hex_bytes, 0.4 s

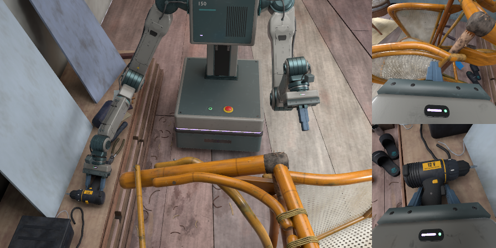R -438 1457 1092, -16 73 -66, -97 -1 23, 53. L 371 983 985, 9 57 -81, -99 -1 -11, 0. Camera 1475, -2 70 72, 100 3 0

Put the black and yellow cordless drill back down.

7F08028228008008003277FA7FE7FD800800800A2E
